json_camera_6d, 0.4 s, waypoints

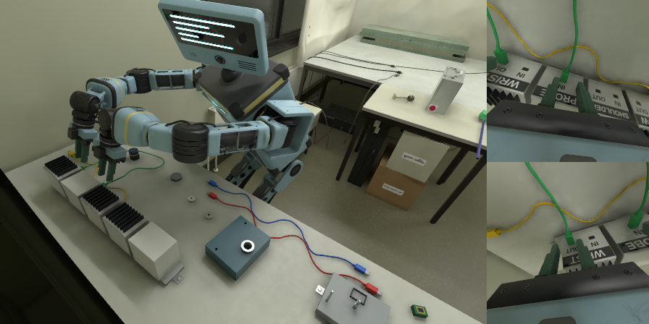R -608 -18 970, -27 91 32, 78 40 -47, 33. L -481 45 903, -32 88 36, 83 44 -34, 33. Base. Camera 729, 7 -78 -62
{"right": {"position": [-0.608, -0.018, 0.970], "rotation": [0.560, -0.123, 0.820, 0.783, 0.402, -0.474], "gripper": 0.033}, "left": {"position": [-0.481, 0.045, 0.903], "rotation": [0.456, -0.193, 0.869, 0.830, 0.443, -0.337], "gripper": 0.033}, "base": [0.000, 0.000, 0.000]}

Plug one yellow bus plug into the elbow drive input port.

{"right": {"position": [-0.597, -0.068, 0.973], "rotation": [0.731, 0.008, 0.682, 0.590, 0.495, -0.638], "gripper": 0.033}, "left": {"position": [-0.436, 0.023, 0.892], "rotation": [0.233, -0.274, 0.933, 0.945, 0.291, -0.151], "gripper": 0.033}, "base": [0.000, 0.000, 0.000]}
